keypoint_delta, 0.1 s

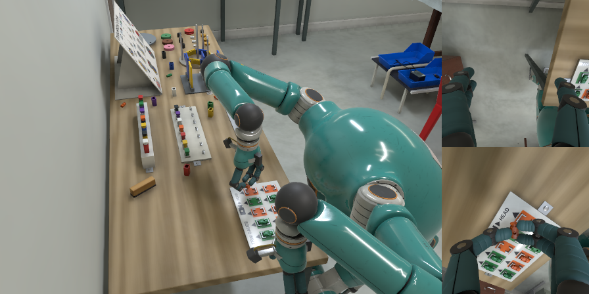R 69 793 838, 0 100 -1, 65 1 76, 7, tips 0 -14 130, 12 10 131, -12 10 131. L 128 725 474, 1 100 0, -20 0 98, 126, tips 0 75 145, 12 -74 147, -12 -74 147. Base. Camera 1640, 0 61 79, 100 0 0

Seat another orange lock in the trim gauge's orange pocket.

R515506469513500501489500499t500507495i500493497m500495497 L500500500
